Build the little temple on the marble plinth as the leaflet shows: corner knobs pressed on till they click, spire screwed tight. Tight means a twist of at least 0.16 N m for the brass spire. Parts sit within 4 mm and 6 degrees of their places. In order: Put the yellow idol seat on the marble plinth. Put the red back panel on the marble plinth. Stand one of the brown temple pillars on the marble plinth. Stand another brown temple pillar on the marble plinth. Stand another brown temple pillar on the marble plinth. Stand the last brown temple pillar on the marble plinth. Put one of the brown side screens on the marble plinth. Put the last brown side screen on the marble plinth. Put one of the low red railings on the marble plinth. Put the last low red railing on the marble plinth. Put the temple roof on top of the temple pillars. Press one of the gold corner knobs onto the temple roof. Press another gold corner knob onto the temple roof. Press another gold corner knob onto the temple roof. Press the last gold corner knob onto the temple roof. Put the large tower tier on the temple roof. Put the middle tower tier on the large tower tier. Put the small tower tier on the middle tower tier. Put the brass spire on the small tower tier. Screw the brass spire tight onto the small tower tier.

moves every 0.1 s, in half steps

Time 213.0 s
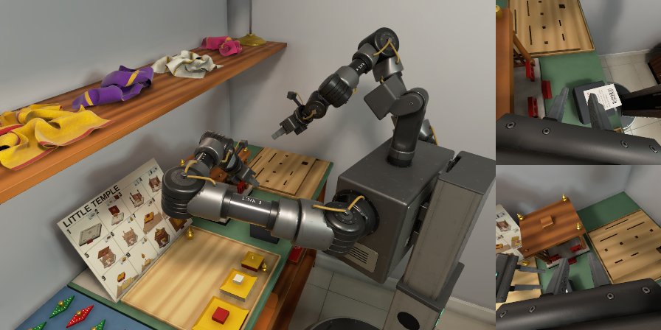C531 R528636533445571543561500579034e609557535 L507671503550577541563501422036e462616412

L513542418498542499500
L512542421498542499500
L511544423500540500500
L511544425500540500500
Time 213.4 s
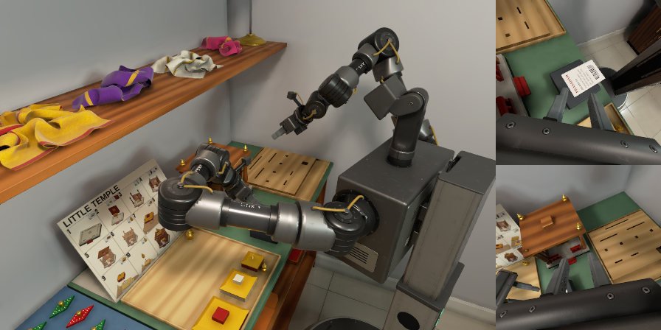C531 R528636533445571543561500579034e609557535 L509680486559577525538501408036e461619406

L508544426498540499500
L507542428498540499500
L509542429500540500500e498498493
L507544430500540500500
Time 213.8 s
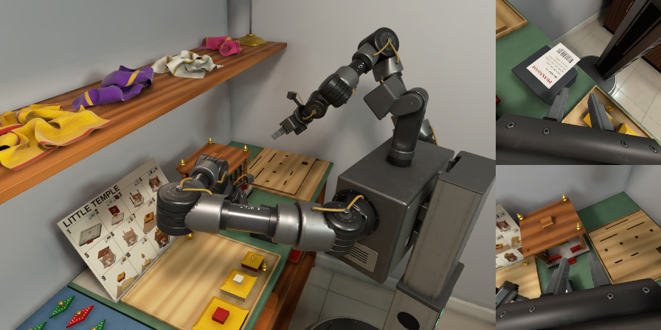C531 R528636533445571543561500579034e609557535 L511689471564577507510501401036e460621403

L505542436500540500500
L503544435498540499500
L501544439499540502500
L501546441499540502500
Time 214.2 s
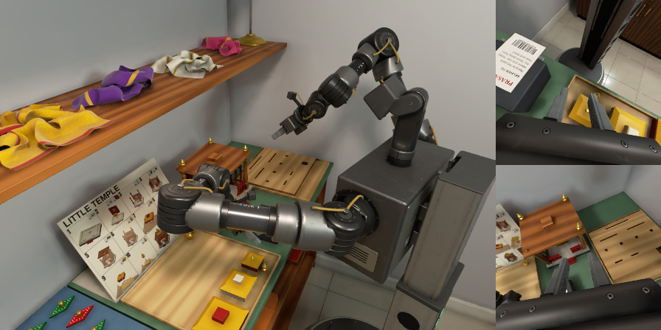C531 R528636533445571543561500579034e609557535 L511697460564577491486500401036e460622406

L500544442500540500500
L497542445498538499500
L497538452500534500500
L498524471499522502500
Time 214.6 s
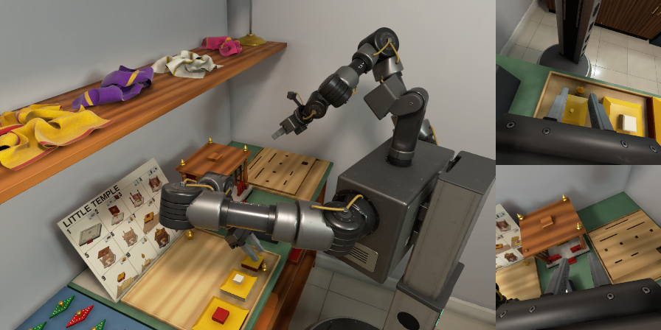C531 R528636533445571543561500579034e609557535 L511707448559576473458501409036e460624410

hold
hold
hold
hold
L514514492
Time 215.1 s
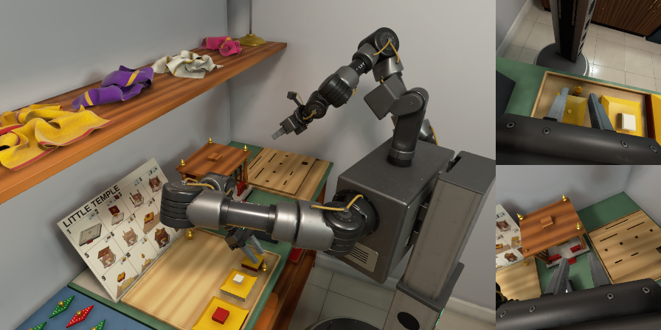C531 R528636533445571543561500579034e609557535 L511707447558577472456500410036e461624411

L529528485501498498500
L534536483e498526495
L529536485
L516522491
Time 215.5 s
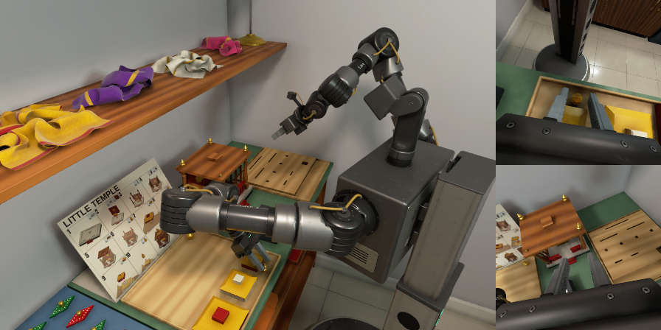C531 R528636533445571543561500579034e609557535 L516713445558576472457500410036e460629411

L506508496
hold
L500500500500500500464
hold
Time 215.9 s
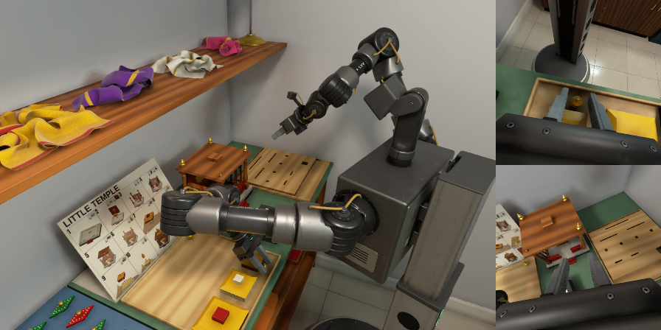C531 R528636533445571543561500579034e609557535 L517715444558576473457500410036e460630411

hold
hold
hold
hold
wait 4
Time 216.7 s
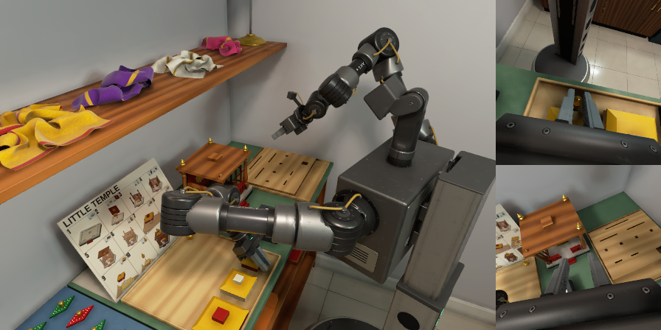C531 R528636533445571543561500579034e609557535 L517715444558576472457500410016e460630411

L502470501499496502500
L500440506499492502500
L495422519500480500500
L490418533501468498500
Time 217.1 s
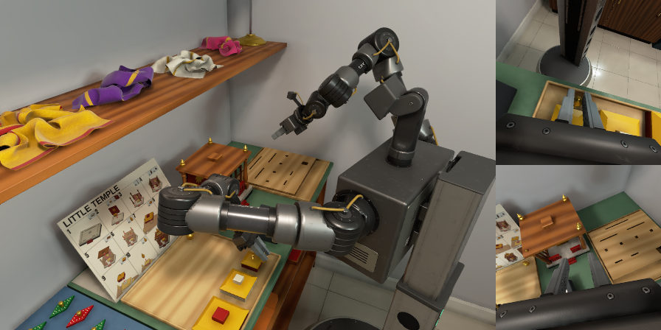C531 R528636533445571543561500579034e609557535 L516703447560577479467500406016e460624406

L484422543501462498500
L479430550499460497500
L477436557499460497500e505472474
L473440561500460500500e506474479
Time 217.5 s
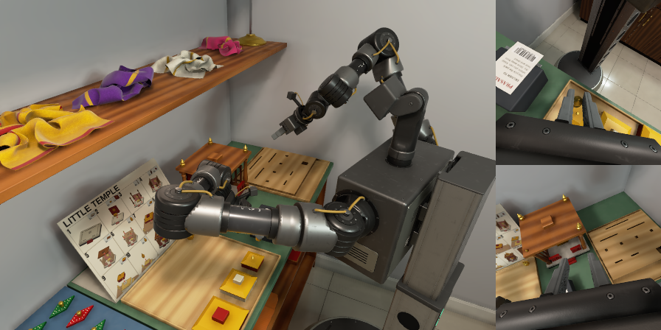C531 R528636533445571543561500579034e609557535 L512688457564576496494500400016e461618398

L471442562500460500500
L470442564500460500500
L465446566502462501500
L464448570502462501500
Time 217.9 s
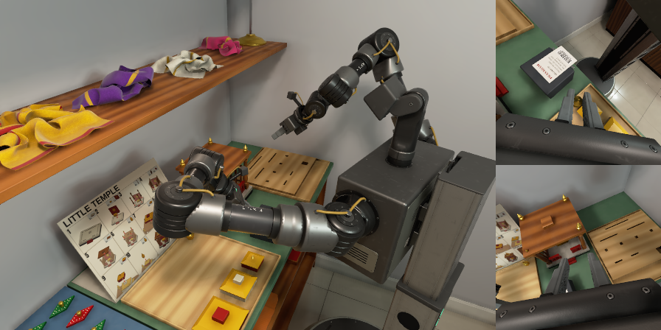C531 R528636533445571543561500579034e609557535 L505677471563577515522500403016e462615396

L461450571500460500500
L461450571500460500500
L460454568502460501500
L461458566502460501500
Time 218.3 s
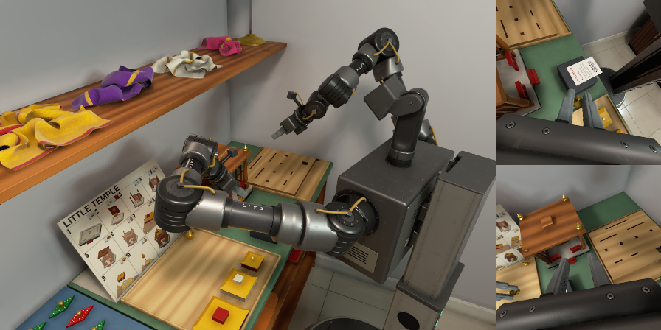C531 R528636533445571543561500579034e609557535 L497667485556577532549500413016e462613398

L459460566500460500500e501486513
L462464563500460500500e503484514
L463466561502460501500e503488514
L461470560502460501500e502492518
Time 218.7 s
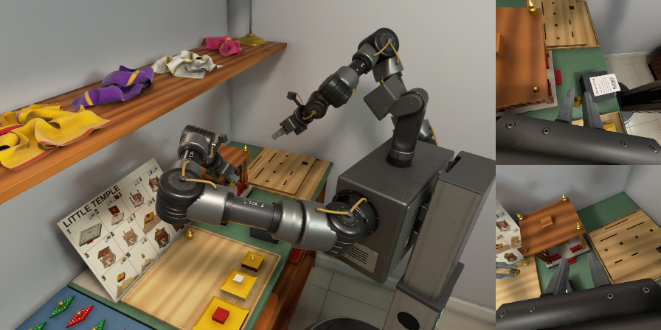C531 R528636533445571543561500579034e609557535 L488660498545576546572500430016e463610401

L456476561502460501500e502494524
L456484561500460500500e502494529
L455494558500462500500e502498529
L460502551500468500500e502500529
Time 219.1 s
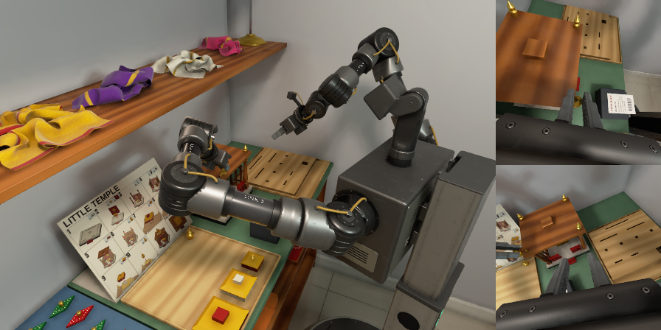C531 R528636533445571543561500579034e609557535 L479657510531576557588500452016e463609407

L474504531500480500500
L490502511
hold
hold
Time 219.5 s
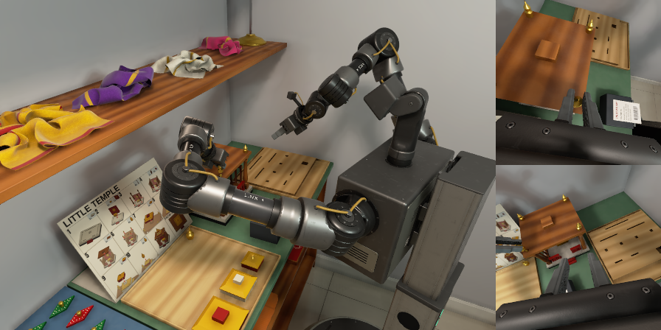C531 R528636533445571543561500579034e609557535 L477657513528576559590500457016e463609409

hold
L504502501502502501500
L504506501504502500500
L502514501
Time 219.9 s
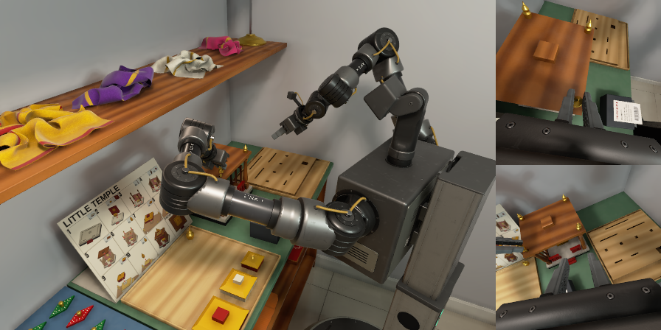C531 R528636533445571543561500579034e609557535 L477658513528575559590501456016e463610409

L501522498
L500526500
L500526500
L502526501
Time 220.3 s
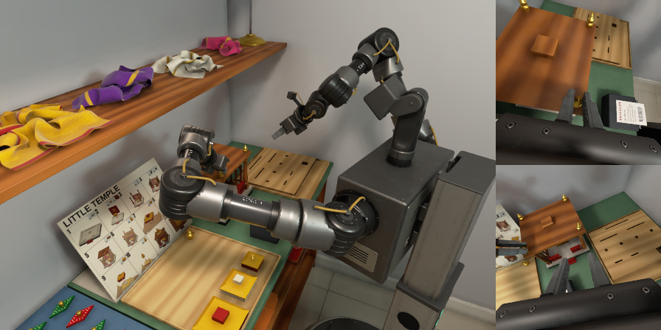C531 R528636533445571543561500579034e609557535 L477663513528575560590501456016e462613408

L501526498
L501528498
hold
hold
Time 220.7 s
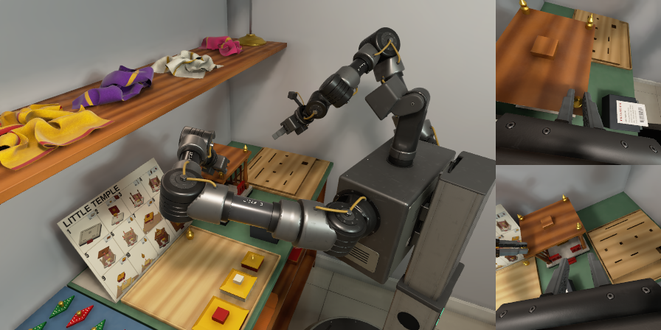C531 R529636532445571543561500579034e609557535 L478663513528574561590502456016e462614408

hold
hold
L498514499
L498504499
L500496500
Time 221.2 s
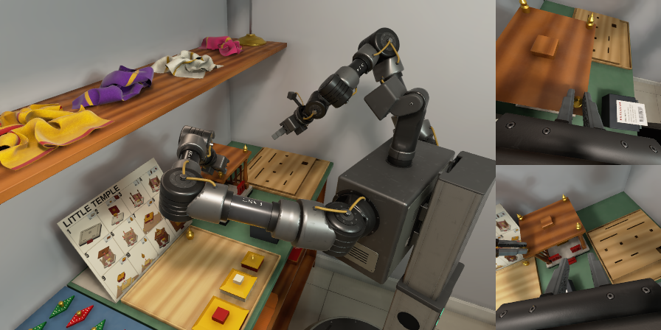C531 R528636533445571543561500579034e609557535 L477663513528574560590501457016e462614408

L502492501
L503490499
hold
hold
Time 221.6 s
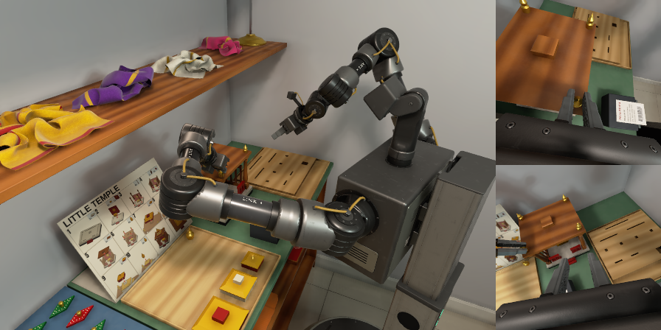C531 R528636533445571543561500579034e609557535 L477662513528575560590501457016e462613408

hold
L501502498
L503508499500500500520
hold
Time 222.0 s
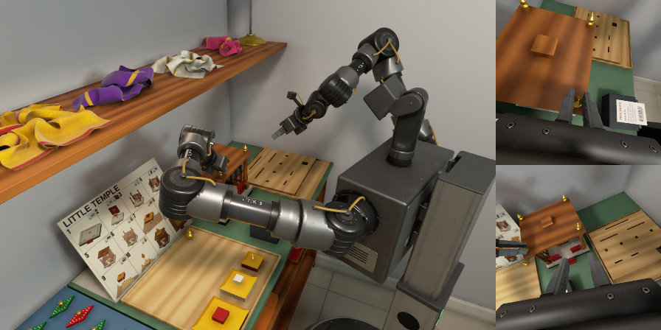C531 R528636533445571543561500579034e609557535 L478663513528575560590501456016e462614408

hold
L500502500
hold
hold
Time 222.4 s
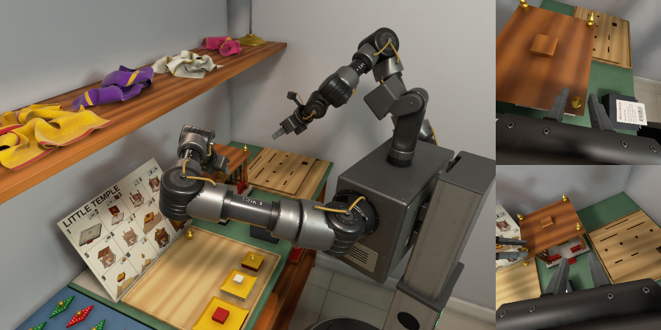C531 R528636533445571543561500579034e609557535 L477663513528575560590501456036e462614408

hold
hold
L487490476
L479484452
L480490439
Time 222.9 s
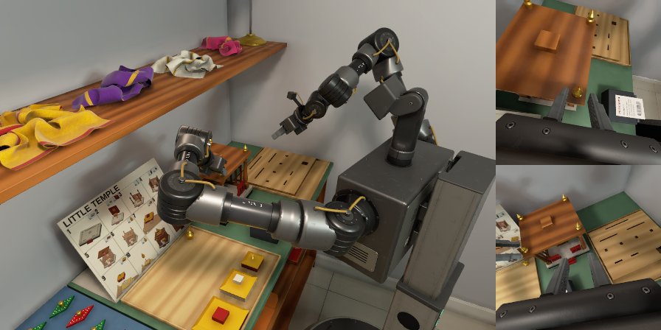C531 R528636533445571543561500579034e609557535 L475661507528575560590501457036e462613404

L489506438e500502442
L500534432
L509560422
L513576418
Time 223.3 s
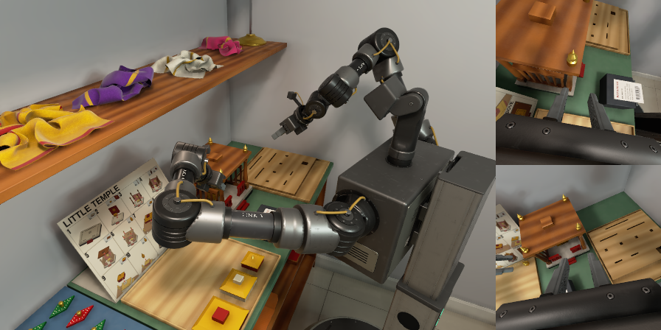C531 R528636533445571543561500579034e609557535 L475670492528575560590501457036e462617390

L516578416
L514568426
L513554441
L507530469
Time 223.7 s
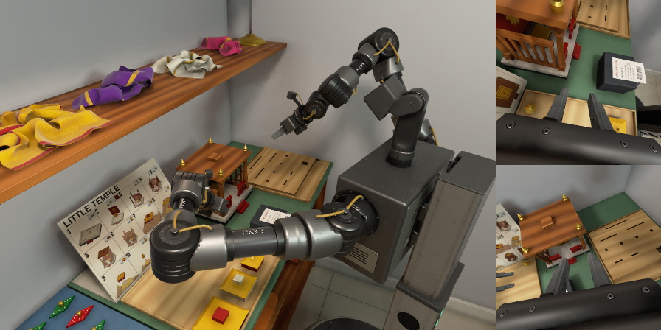C531 R528636533445571543561500579034e609557535 L478682478528575560590501457036e463626375

L504512489
hold
hold
hold
hold
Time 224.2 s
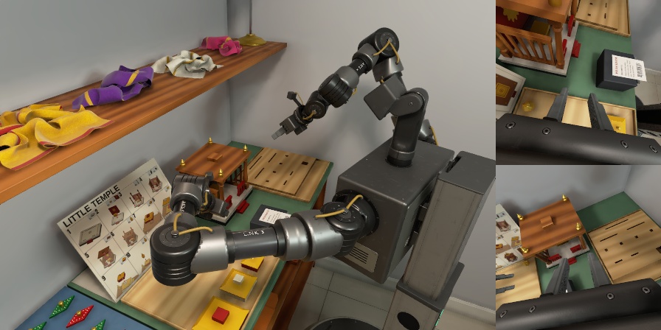C531 R528636533445571543561500579034e609557535 L478683478528575560590501457036e464627374

R500498500 L500498500
R500490500e500490500 L500490500e500486500
R500476500e500474500 L500474500e500470500
R502460501e502460501 L502458501e500458500
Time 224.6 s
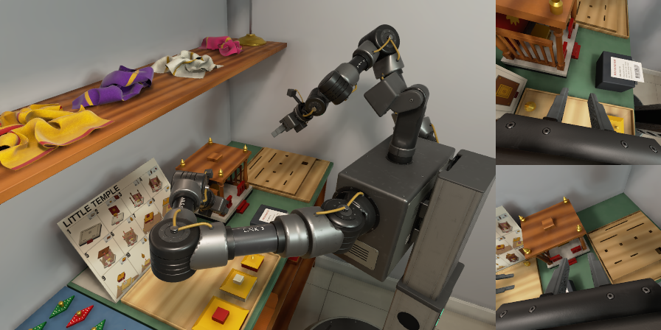C531 R528632533445571543561500579034e609554535 L478679478528575560590501457036e464624374

R503448499e504454500 L502448501e500454500
R503444499e506454500 L502446501e500452500
R500450500e504456500 L500452500e501454498
R500458500e500458500 L500460500e501458498
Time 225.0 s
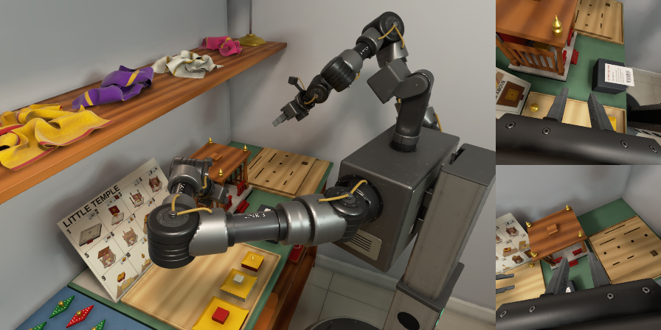C531 R528623533445571543561500579034e610545535 L478670478528575560590501456036e464614374

R500460500e498458499 L500460500e500460500
R500462500e497458501 L500462500e500460500
R500472500e491462501 L500472500e500464500
hold
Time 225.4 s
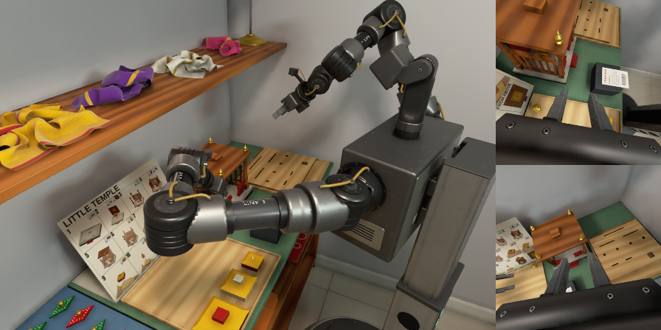C531 R528615533445571543561500579034e609537535 L478662478528575560590501457036e464606374

L500498500
hold
hold
hold
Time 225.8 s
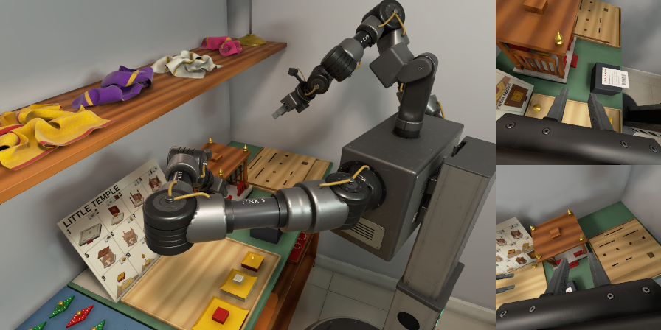C531 R528615533445571543561500579034e609536535 L478662478528575560590501457036e464606374

hold
B500500507
B500500522
L499500497 B500500537
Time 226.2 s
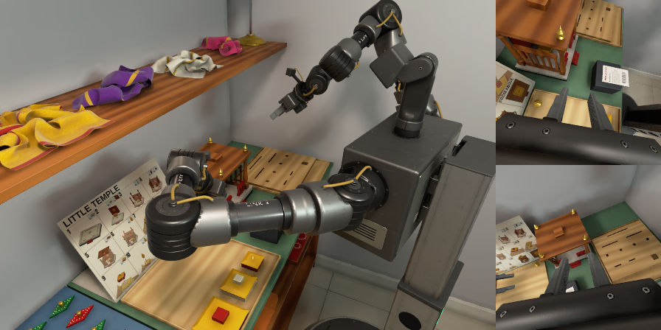C531 R526615531443571541559500581034e606536535 L477662475526575560591501459036e465606370

R498500495 B500500544
B500500538
B500500520
hold
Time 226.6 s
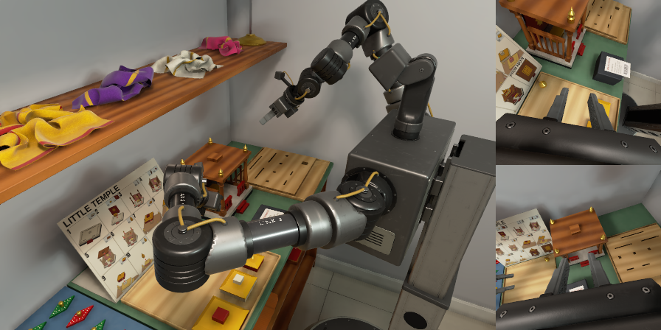C531 R515615520440571535550500586034e595536534 L473662459520575563595501469036e473606354

R505500510 L504498508
hold
L500500500
hold
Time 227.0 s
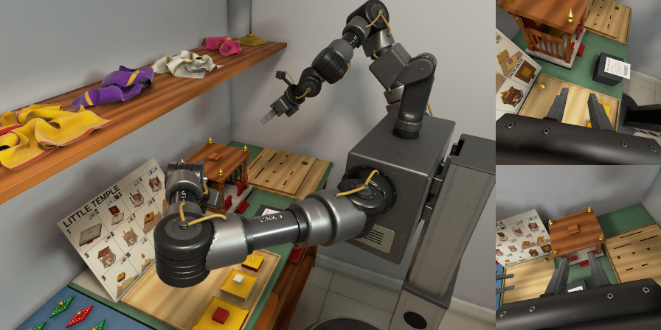C531 R516615521440571535550500586034e596536534 L474662460520575563595501469036e473606355

hold
hold
hold
hold
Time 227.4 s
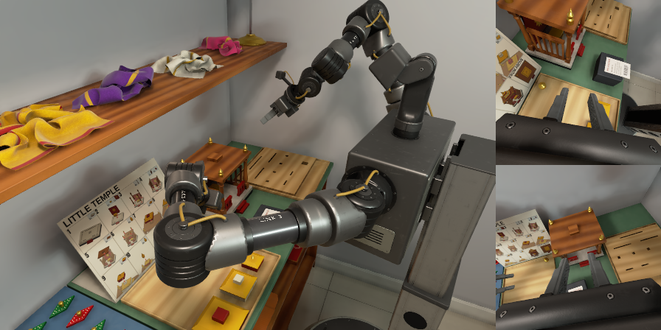C531 R516615521440571535550500586034e596536534 L474662460520575563595501469036e473606355

hold
R509524503499504497500 L505506487485502505500
R519550511497508497500 L509512476471502510500
R527574519498512495500 L512516468463504514500
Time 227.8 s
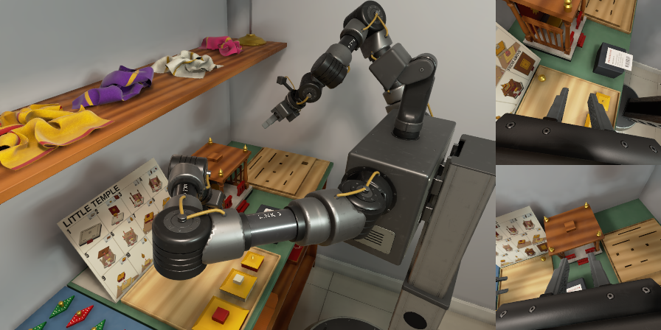C531 R519622522442573537554500584034e594537535 L475664457517583553595501467036e472603358

R532586523498514495500 L513520464461504513500
R533592521496514494500 L515522461461504513500
R532590518496514494500e454534502 L514524456461502513500
R529574515496512494500e460528498 L515526452461504513500e493460553
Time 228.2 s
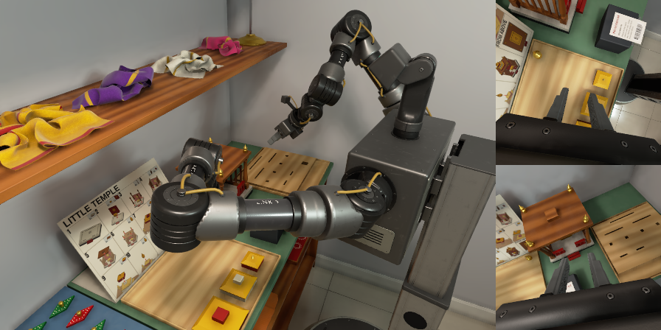C531 R525640527449576540562500579034e584544536 L478669448510595528594501465036e470597367

R523556513497510497500e469524497 L517526453462504516527e496448556
R514532507 L520526452462504516500e500442564
L521528450462504516500e503442572
L519530449462504516500e504450581
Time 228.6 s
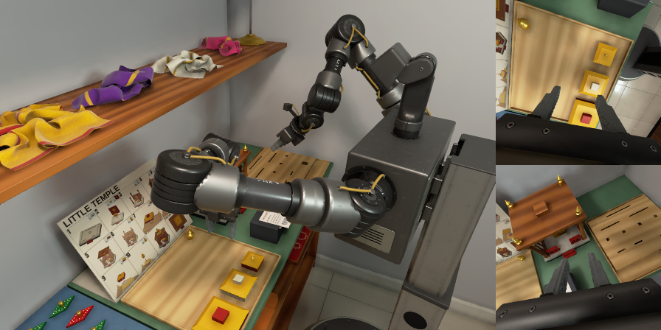C531 R527646528451577541564500576034e580547535 L482675438499600502592501462063e469586379

L516534446463502514500e504470582
L515538442463502514500e501486584
L512544434463504514500e502494586
L509552424462504516500e499514585
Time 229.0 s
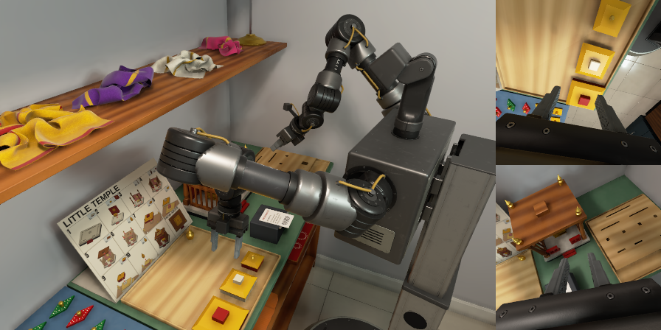C531 R527646528451577541564500577034e580547535 L484682428490597479592500460063e470582396

L505560417464504517500e495538581
L502564413464504517500e498546587
L497564411464504517500e501558590
L494556423467504515500
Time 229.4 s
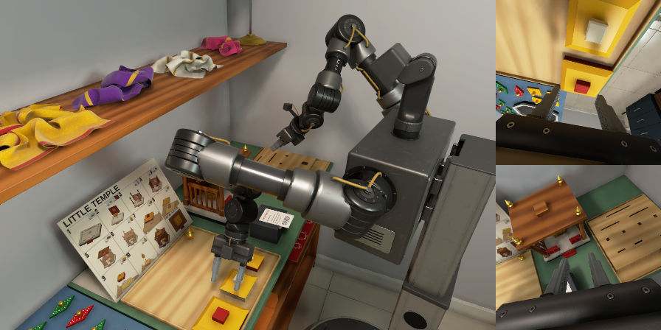C531 R527646528451577541564500577034e580547535 L484696408477585453590500457063e469591414

L494542440474502514500
L498524465485502507500
L501508485
hold
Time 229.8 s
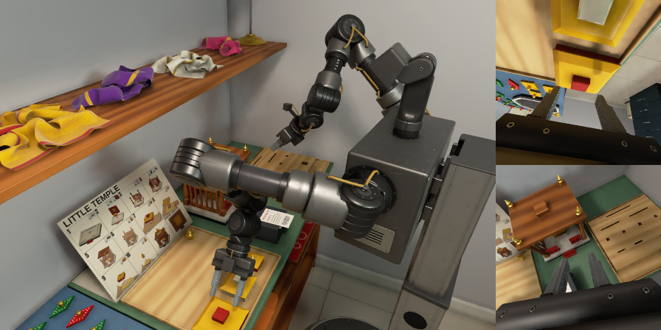C531 R527646528451577541564500577034e580547535 L484701401473579445590500456063e469600421

hold
hold
L499500502
hold
R499500502
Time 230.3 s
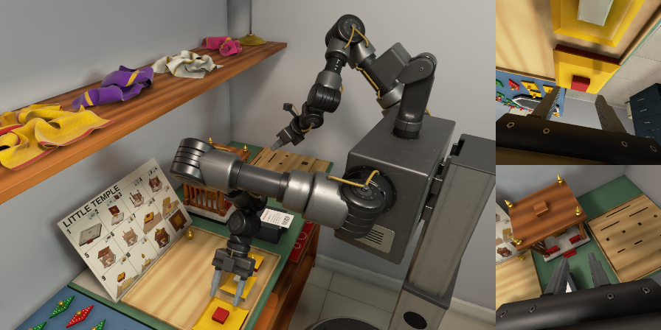C531 R527646528451577541564500577034e580547535 L484701402473579445590500456063e469600421

hold
hold
hold
L497518486497498501500
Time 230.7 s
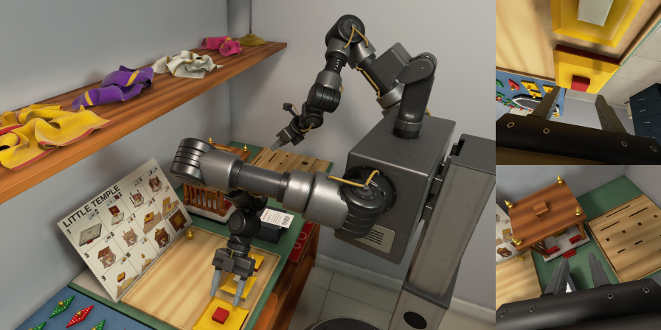C531 R527646528451577541564500577034e580547536 L484701402473579445590500456063e469600421

L493536474
L488544468
L487538472
L493524485
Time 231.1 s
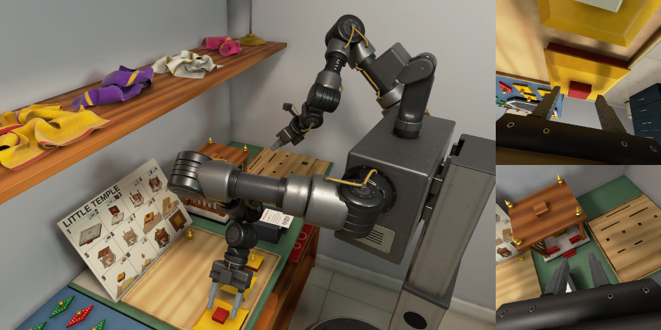C531 R527646528451577541564500577034e580547536 L482709396473578444590500457063e467608417

hold
hold
L500498500500500500460
L500500500500500500460
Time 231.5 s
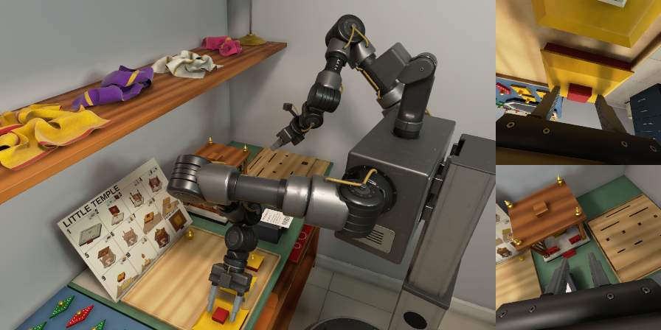C531 R527646528451577541564500577034e580547536 L482710395473578444590500457063e467609416

L500500500500500500460
L500500500500500500460
L500500500500500500464
hold
